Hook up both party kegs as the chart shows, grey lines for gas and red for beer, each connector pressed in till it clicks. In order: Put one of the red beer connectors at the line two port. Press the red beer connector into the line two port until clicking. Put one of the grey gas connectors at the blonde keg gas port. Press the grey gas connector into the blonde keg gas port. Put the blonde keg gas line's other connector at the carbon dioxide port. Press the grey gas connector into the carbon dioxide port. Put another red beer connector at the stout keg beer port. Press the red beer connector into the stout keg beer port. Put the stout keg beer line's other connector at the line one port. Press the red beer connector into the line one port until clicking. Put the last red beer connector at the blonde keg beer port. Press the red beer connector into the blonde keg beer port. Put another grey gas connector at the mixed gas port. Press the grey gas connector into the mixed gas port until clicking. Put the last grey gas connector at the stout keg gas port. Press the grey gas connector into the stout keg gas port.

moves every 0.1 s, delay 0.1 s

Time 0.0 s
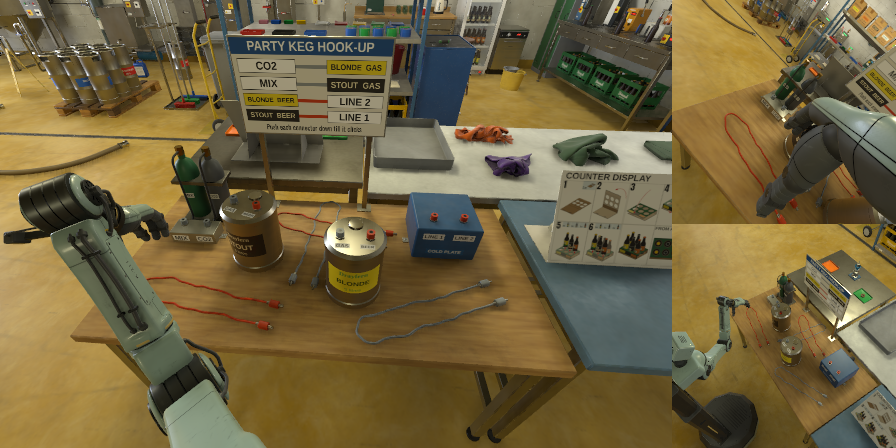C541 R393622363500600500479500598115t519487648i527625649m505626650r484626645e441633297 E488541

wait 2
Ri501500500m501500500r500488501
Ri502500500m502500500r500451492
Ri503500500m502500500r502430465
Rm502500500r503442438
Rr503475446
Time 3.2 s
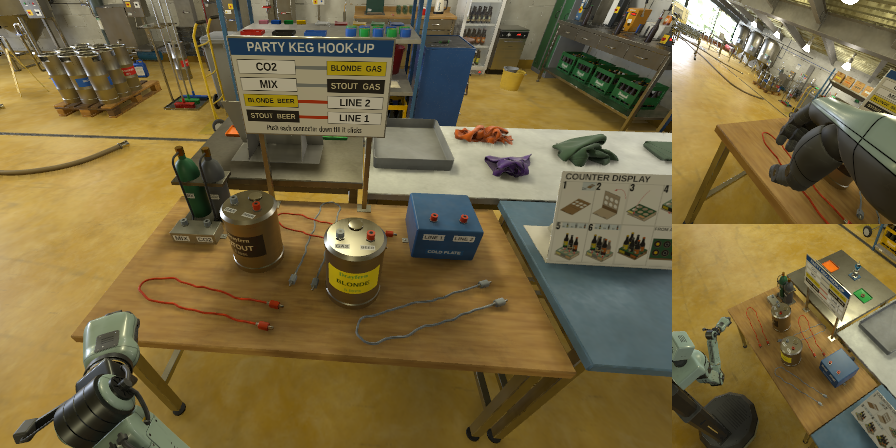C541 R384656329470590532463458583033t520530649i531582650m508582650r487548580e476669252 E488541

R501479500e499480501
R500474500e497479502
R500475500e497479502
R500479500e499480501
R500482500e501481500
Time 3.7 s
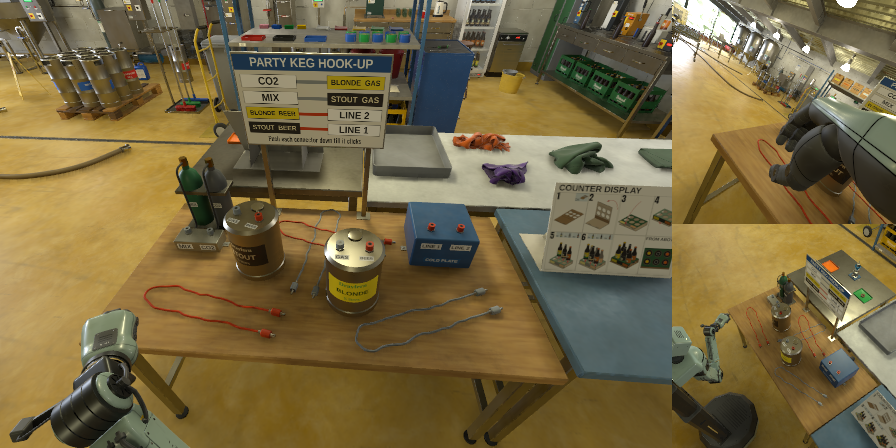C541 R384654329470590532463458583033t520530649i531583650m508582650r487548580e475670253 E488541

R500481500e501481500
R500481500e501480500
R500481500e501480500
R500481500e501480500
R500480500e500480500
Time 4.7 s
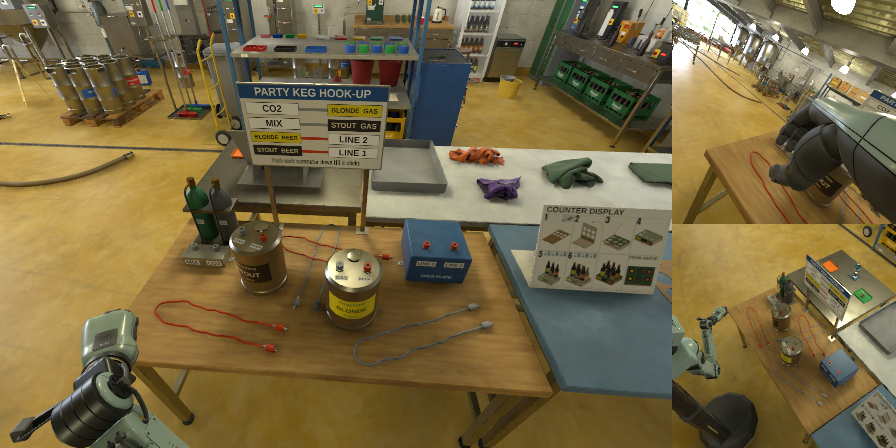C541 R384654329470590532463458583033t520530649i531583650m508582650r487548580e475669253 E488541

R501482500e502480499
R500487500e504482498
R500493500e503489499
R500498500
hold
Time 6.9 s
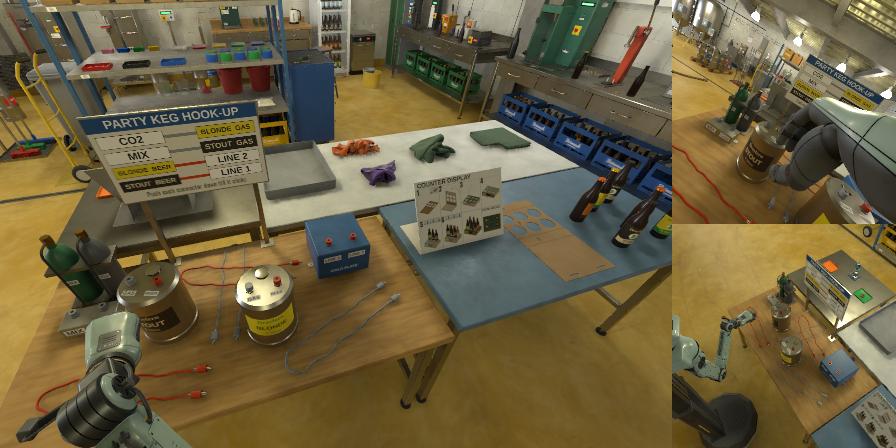C541 R384656329470590532463458583033t520530649i531583650m508582650r487548580e476669252 E488541

B500500449
B500500456
B500500464
R499500499 B500500472
B500500481
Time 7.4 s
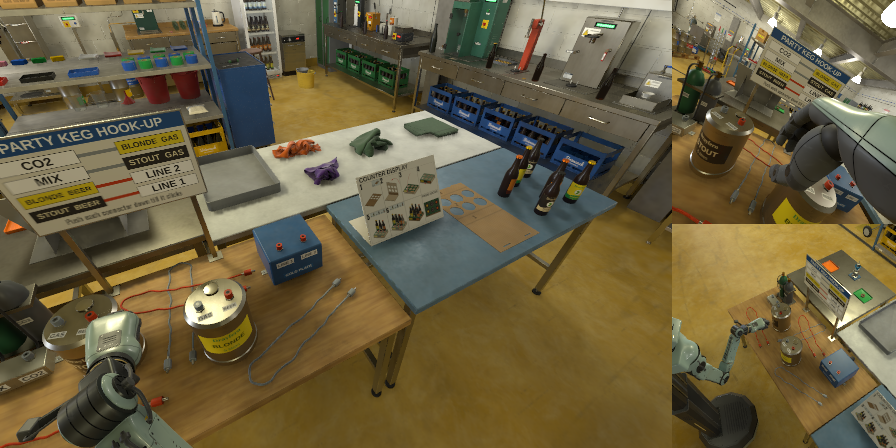C541 R384656329470590532463458583033t520530649i531583650m508582650r487548580e476669252 E488541

B500500491
R499499499 B503500496
B509500493
B518500486
B526500479
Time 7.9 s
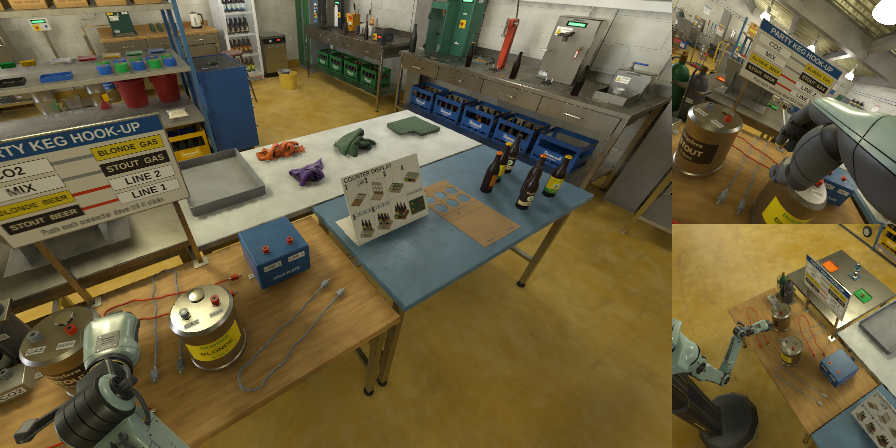C541 R384656329470590533463457583033t520530649i531583650m508582650r487548580e476669253 E488541

R501502504 B534499472
B541499466
R501500502 B547498463
B552498458
B556498455
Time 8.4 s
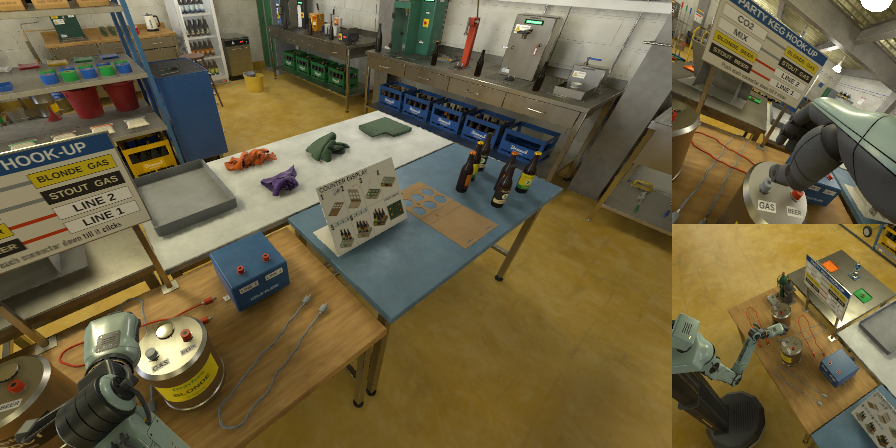C541 R384656329470590533463458583033t520530649i531583650m508582650r487548580e476669252 E488541

B558498454
B560497451
B561497450
B560497452
B558497454
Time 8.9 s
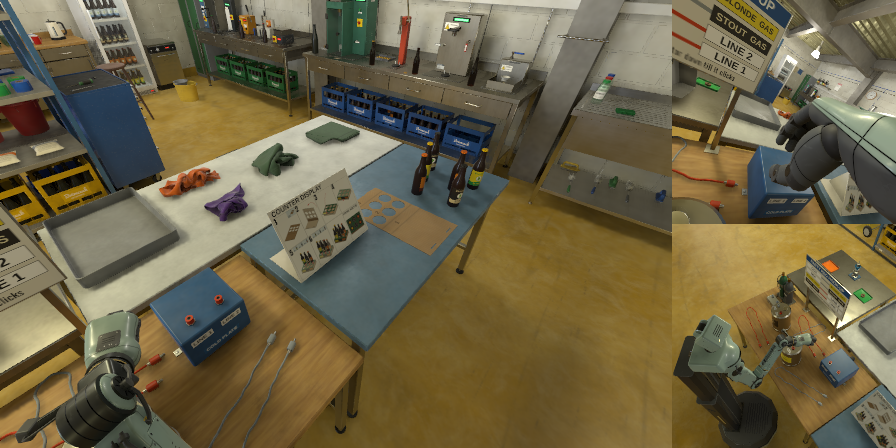C541 R384656329470590532463458583033t520530649i531583650m508582650r487548580e477669252 E488541

B555497456
B551498460
B546498465
B539498469
B532499474
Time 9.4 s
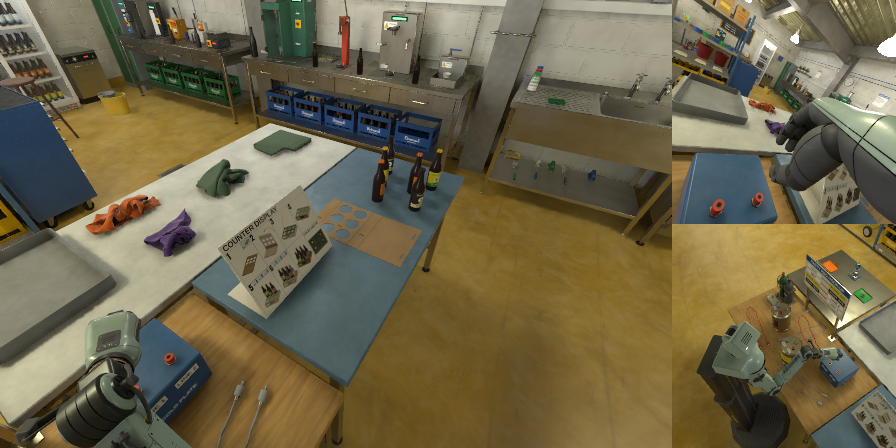C541 R384656329470590532463458583033t520530649i531583650m508582650r487548580e476669251 E488541

R500499498 B525499481
B517499487
R500499497 B508499493
R500499497
hold
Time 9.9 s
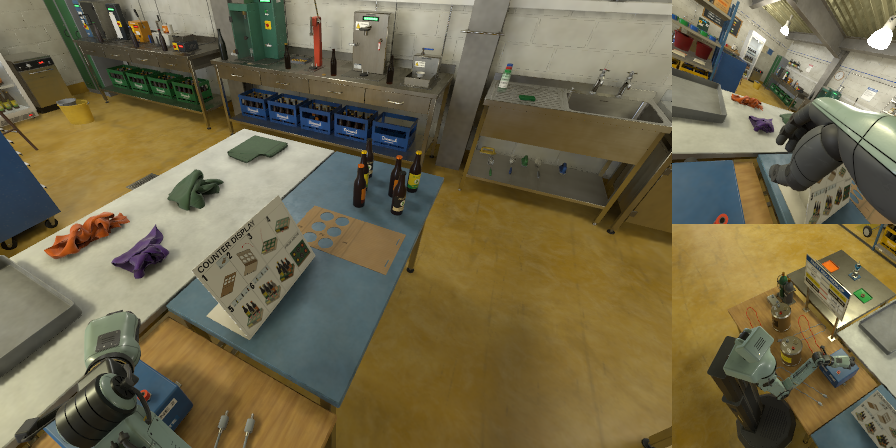C541 R384656329470590532463458583033t520530649i531583650m508582650r487548580e476669251 E488541

hold
hold
hold
hold
hold
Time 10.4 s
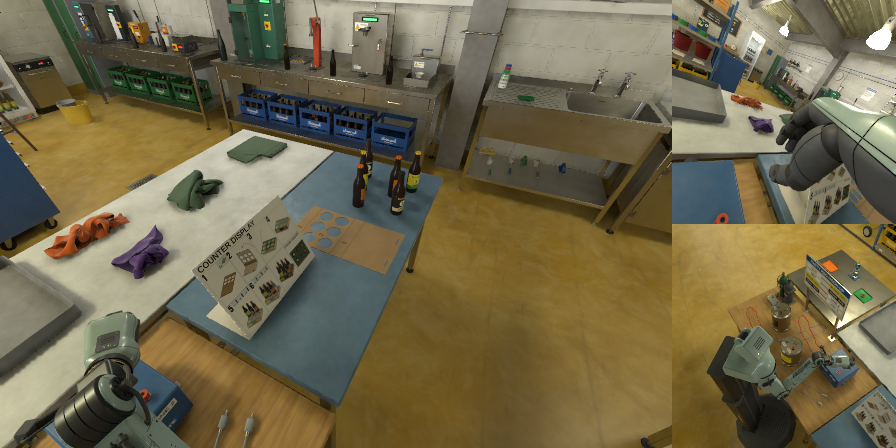C541 R384656329470590532463458583033t520530649i531583650m508582650r487548580e476669252 E488541

B500500500
E507501
E525504
E553507
E583511
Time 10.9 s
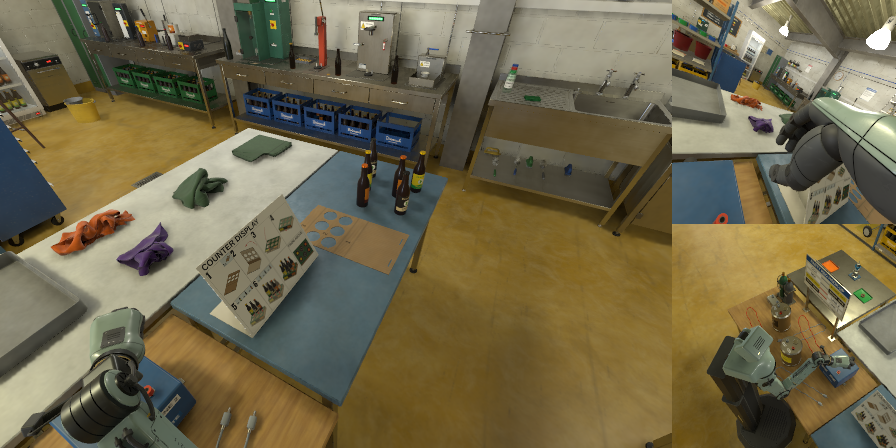C541 R387656333471590533466458584033t520530649i531583650m508582650r487548580e477669253 E490541

E610515
E633519
E650521
E660522
E661523
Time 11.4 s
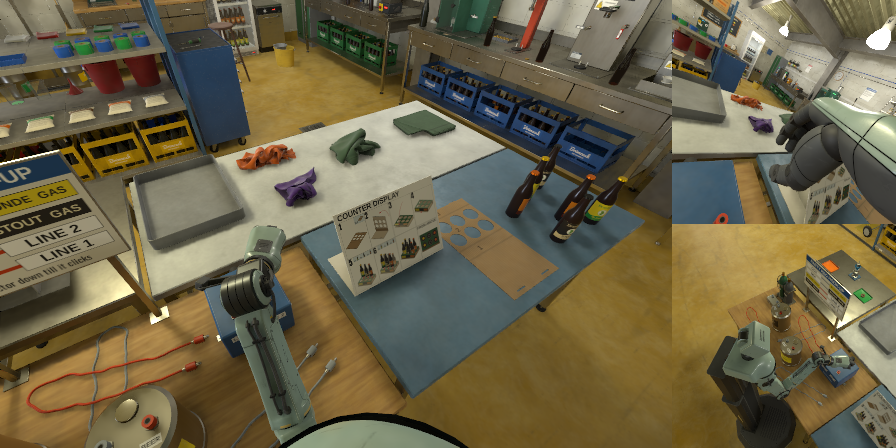C546 R466654378495590544520458588033t520530649i531583650m508582650r487548580e495667262 E524546

E655522
E641520
E621517
E594513
E563509
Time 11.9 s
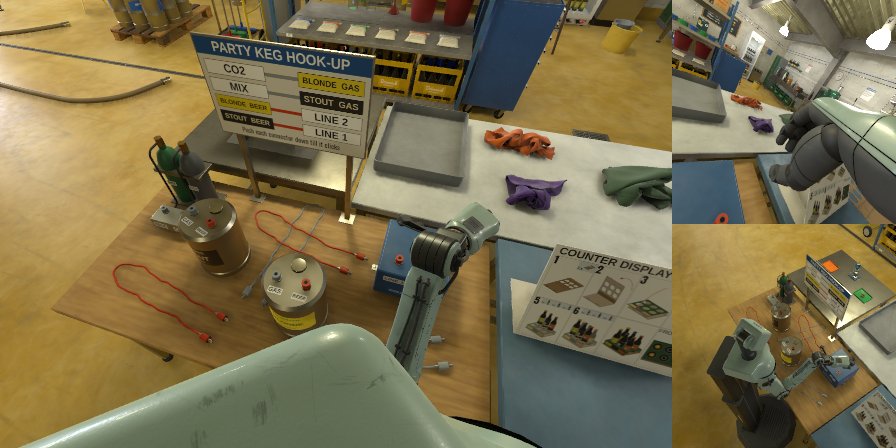C552 R586652356529590534578458546033t520530649i531583650m508582650r487548580e521665255 E571552

hold
hold
hold
hold
hold
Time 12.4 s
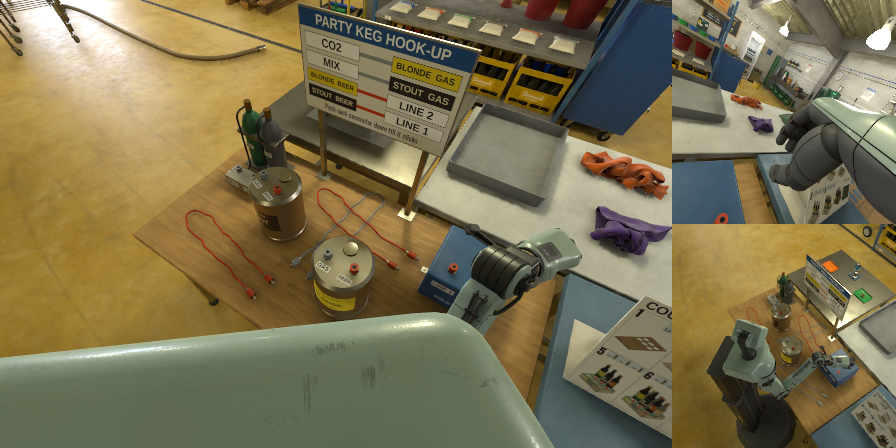C554 R612651334535590527586458528033t520530649i531583650m508582650r487548580e526664250 E584554

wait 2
R495506506498499499500
R490512513495497497500
R485517520493495496500
R481522525491494496500
R476527530489492495500
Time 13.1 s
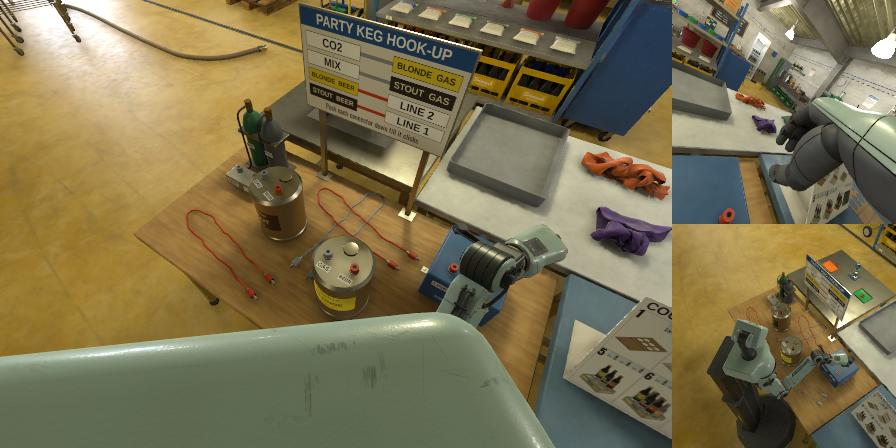C554 R608656339538590522583457534033t520530649i531583650m508582650r487548580e524664251 E584554

R472530534489490494500
R469532536489489495500
R468532537489489496500
R468533537490489497500
R467534536491489499500
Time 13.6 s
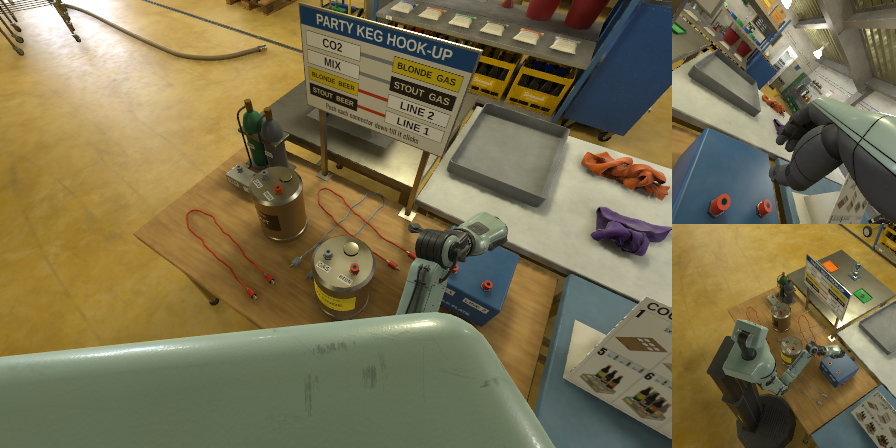C554 R593672357544589510571459557033t520530649i531583650m508582650r487548580e521664256 E584554

R468535535491489501500
R470537533491490503500
R473540531492492506500
R477543528493494510500
R485546522493497513500
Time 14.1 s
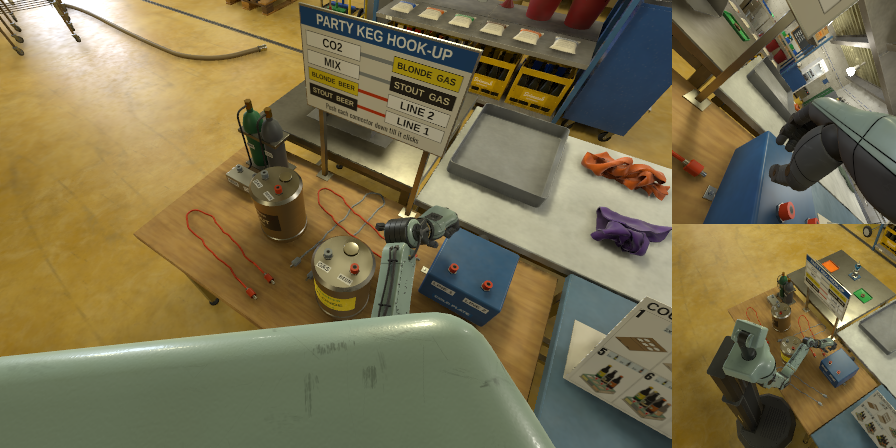C554 R576693376541591501559473576033t520530649i531583650m508582650r487548580e519661266 E584554

R492546516494500515500
R500541508495503516500
R505534502497505514500
R506525500499504509500
R503518499500503505500
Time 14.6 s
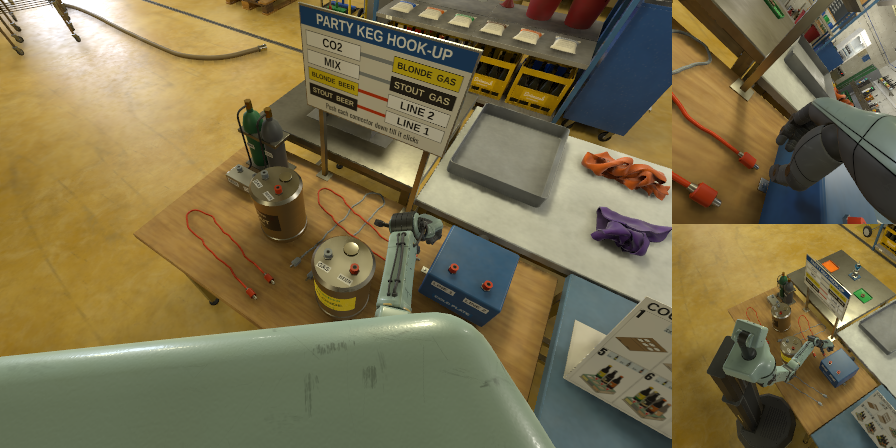C554 R571717383516598490564497577033t520530649i531583650m508582650r487548580e524654279 E584554

R502508499500502503500
R501502500
R500500500500500500500
hold
R499501500
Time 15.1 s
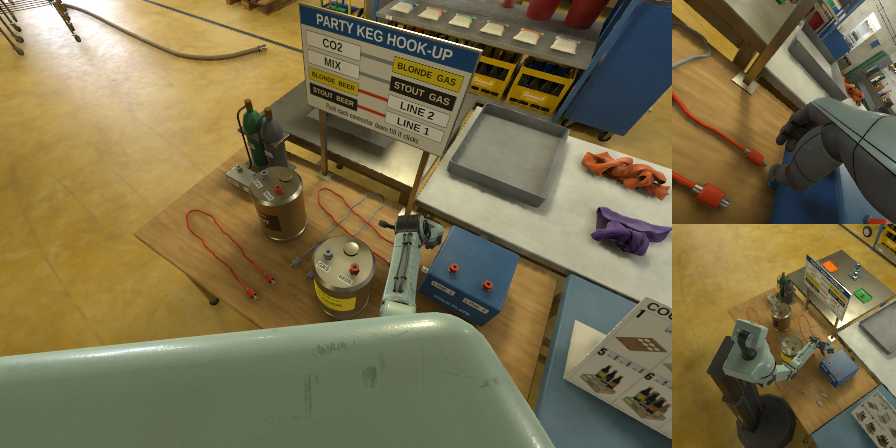C554 R571722383511599489566501575033t520530649i531583650m508582650r487548580e526653282 E584554

R497505503
R494510505
R493517506
R494521505500501499500
R495521504
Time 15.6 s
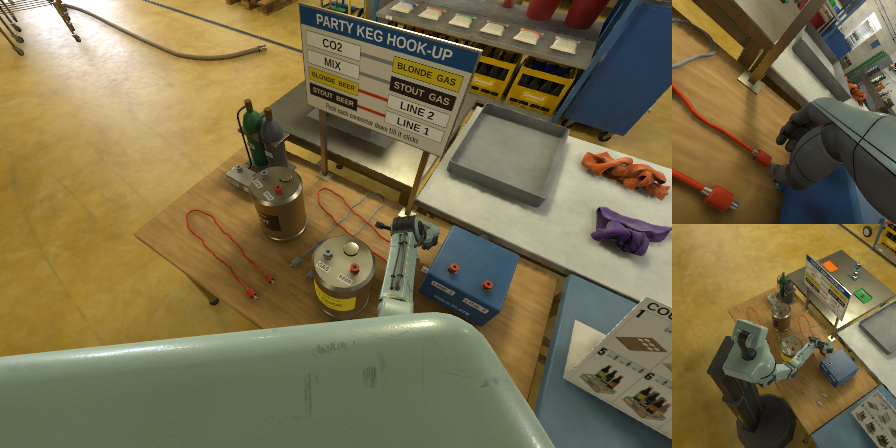C554 R569727385511599489566501575033t520530649i531583650m508582650r487548580e525651284 E584554

R497520502
R499515501
R500511499
hold
R500501500
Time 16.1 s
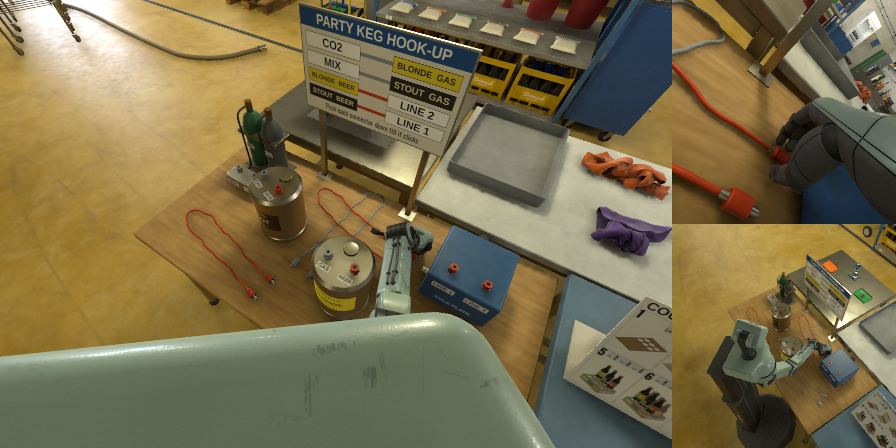C554 R568736386512599488567501574033t520530649i531583650m508582650r487548580e525648289 E584554

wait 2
R500500500t500502500i500498500m500498500
Rt500506499i500499500m500497499r500500499
Rt501513497i500495499m500494498r500500496
Rt502521494i499491498m500490497
Rt502521493i499489497m500490496r500500496
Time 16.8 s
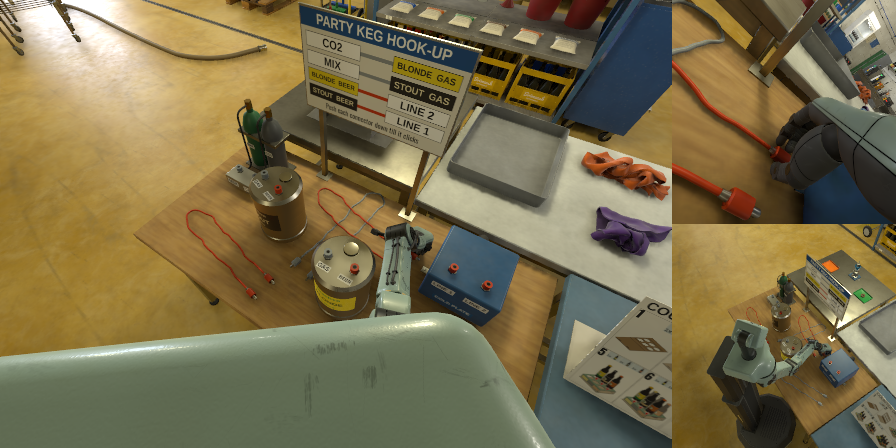C554 R568736386512599489567501574024t520536648i530580649m508579649r487549579e525648289 E584554

Rt501516495i499491498m500491497r500500497
Ri499491498m499491497r500500497
Rt501516495i499491498m499490497r500500497
Rt501518494i499490497r500501497
Rr500501497
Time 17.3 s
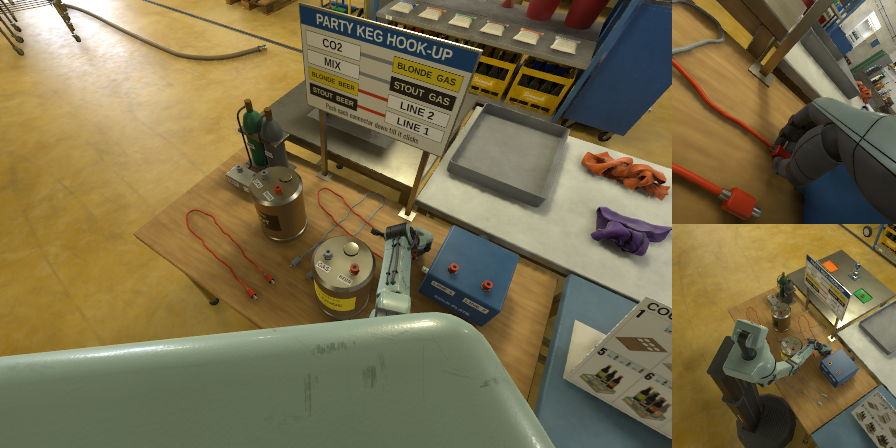C554 R568737386512599489567501574015t521542647i530576649m508576648r487549573e525648289 E584554

hold
Rm500490496r500501497
R500498500
R500490501501500500500
R499481502502500500500r499502499
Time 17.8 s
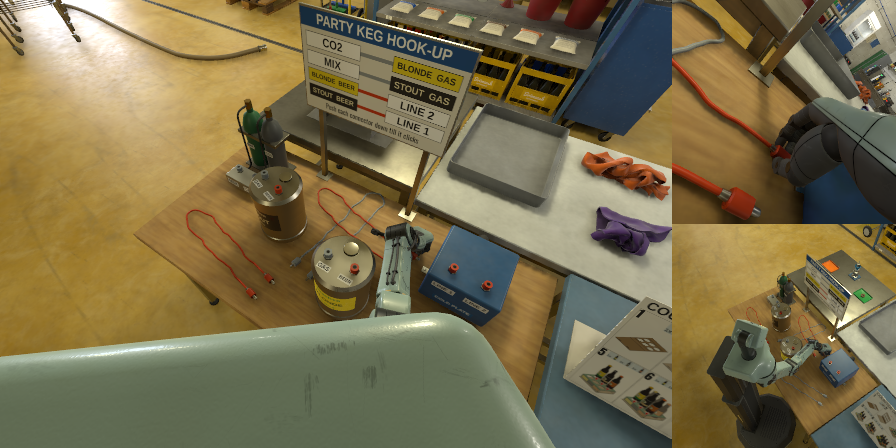C554 R568736386512599489567501574015t521542647i530576649m508575649r487550568e525648289 E584554

R497472503505501500500
R495466504509502500500
R495461504514503501500
R497458503518505501500
R501458498522507501500
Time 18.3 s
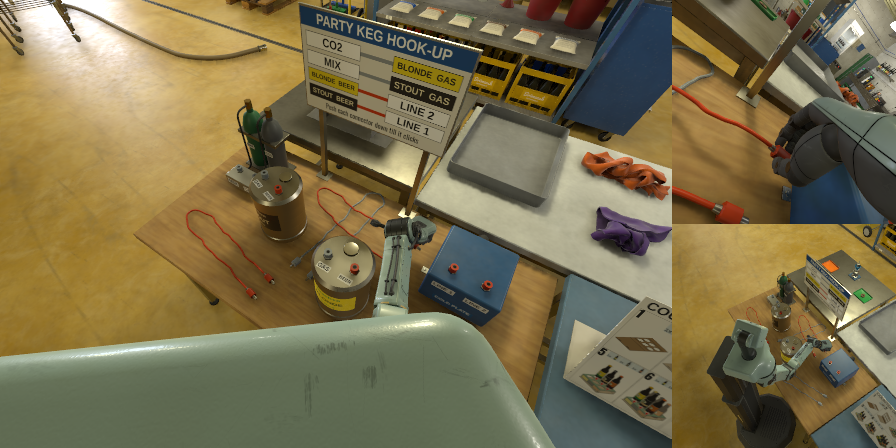C554 R566722388512599500568492573015t521542647i530576649m508575649r486552567e523655279 E584554

R505459492524509502500
R511463486525511504500
R516466482525511504500
R521471477524512505500
R524475472524512506500
